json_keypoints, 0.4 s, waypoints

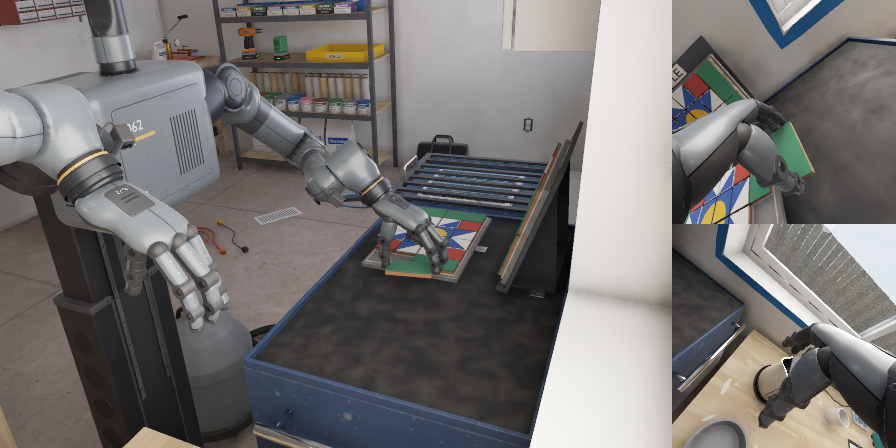R 418 -332 272, -1 0 -100, 100 0 -1, 96, tips 17 -13 122, 29 106 123, 6 107 125, -18 107 121. L 508 174 61, 10 -4 -99, -99 -2 -10, 87, tips 16 4 123, 28 -98 124, 6 -99 124, -13 -42 57. Base. Camera 844 -728 597, -43 80 -42, 89 45 -7
{"right": {"points": [418.9, -332.4, 391.5, 360.2, -332.5, 271.8, 476.2, -332.2, 271.2], "thumb": [16.9, -12.7, 121.9], "index": [29.1, 106.0, 123.5], "middle": [5.6, 107.0, 124.6], "ring": [-18.0, 106.8, 121.1]}, "left": {"points": [495.4, 179.0, 179.9, 454.6, 172.9, 55.2, 560.7, 175.0, 66.1], "thumb": [16.4, 4.5, 123.3], "index": [28.3, -98.3, 124.4], "middle": [5.6, -99.0, 124.5], "ring": [-13.5, -42.1, 56.8]}, "base": [0.0, 0.0, 0.000]}

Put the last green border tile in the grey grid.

{"right": {"points": [418.1, -332.3, 391.6, 360.0, -332.3, 271.7, 476.0, -332.2, 271.6], "thumb": [16.8, -12.7, 121.9]}, "left": {"points": [436.9, 247.7, 176.5, 403.3, 241.9, 52.7, 494.5, 243.8, 61.8], "thumb": [18.4, -7.5, 124.3], "index": [27.9, -92.5, 125.8], "middle": [5.6, -95.5, 124.3], "ring": [-13.4, -42.6, 56.3]}, "base": [0.0, 0.1, 0.000]}
